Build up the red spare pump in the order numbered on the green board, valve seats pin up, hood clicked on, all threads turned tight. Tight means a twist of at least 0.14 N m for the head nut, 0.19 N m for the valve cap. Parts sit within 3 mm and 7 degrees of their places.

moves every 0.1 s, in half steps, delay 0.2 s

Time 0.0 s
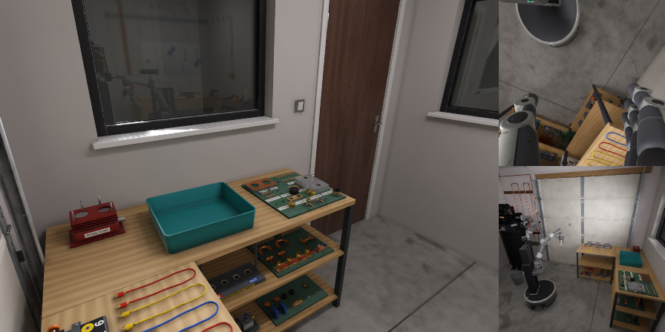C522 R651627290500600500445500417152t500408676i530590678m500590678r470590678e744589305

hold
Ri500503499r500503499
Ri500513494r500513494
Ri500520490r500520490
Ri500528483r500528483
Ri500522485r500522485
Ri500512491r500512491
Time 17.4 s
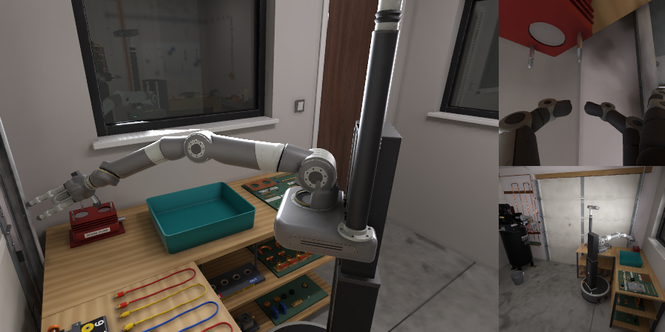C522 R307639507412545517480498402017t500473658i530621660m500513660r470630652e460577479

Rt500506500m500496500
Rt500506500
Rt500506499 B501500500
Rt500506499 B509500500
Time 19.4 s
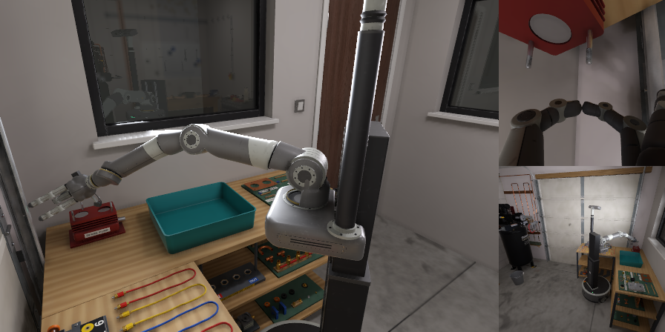C522 R304641510411544510488499401000t500487658i530625657m500510660r470628654e455573487

Rr500504497
hold
R497498500500504497500
R507504493498508486500r500504497
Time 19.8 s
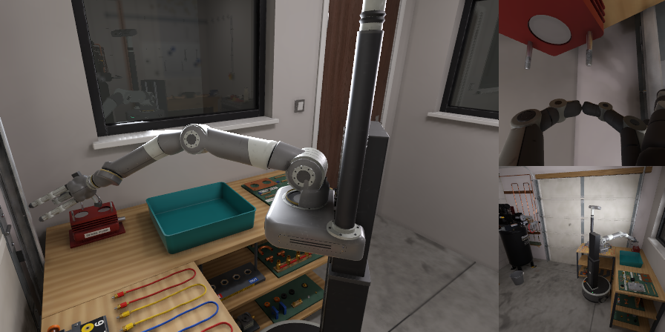C522 R304642510410543509489499401000t500487658i530625657m500510660r470620660e456573488

R518510487497512473500r500503497
R522512483496514466500r500503497
R522514483495514464500
R519514483496514466500
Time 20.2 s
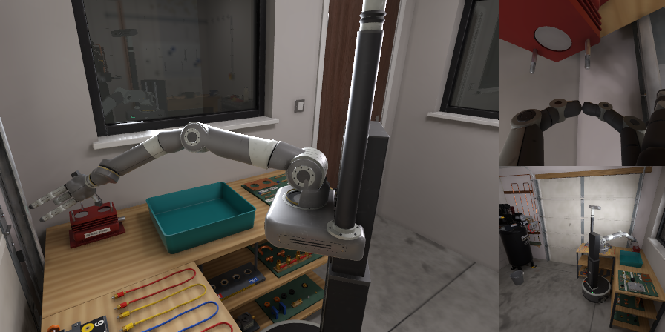C522 R307643510416552513484499401000t500487658i530625657m500510660r470625657e456571489

R518514484496512469500
R511510485498508480500r500500501
R502506490501506492500
hold
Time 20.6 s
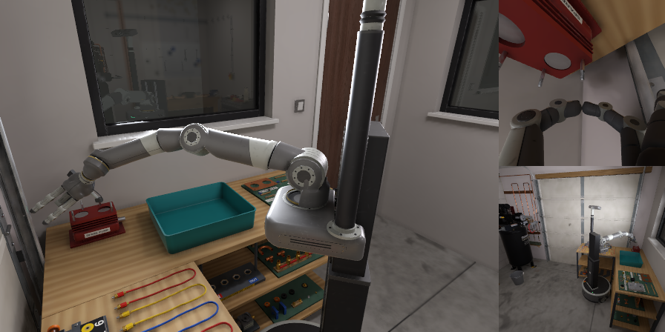C522 R312646508431571516476500403000t500487658i530625657m500510660r470626655e455574486

Rr500502498
R499502496r500502498
R499508496502492496500r500502498
R500512494502480496500
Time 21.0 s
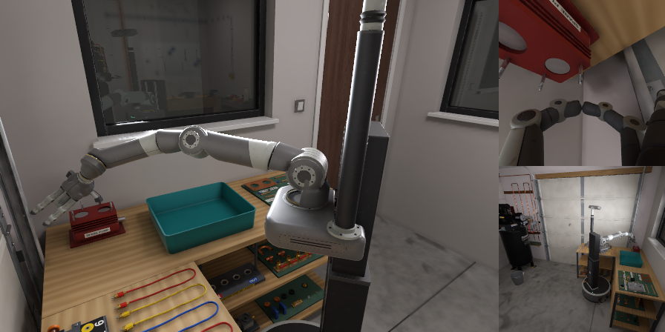C522 R313647507434573517475500403000t500487658i530625657m500510660r470625657e454575485

R503514497501476499500r500501499
R503510500500474500500
R503510500500472500500
R501512501500474500500r500501499
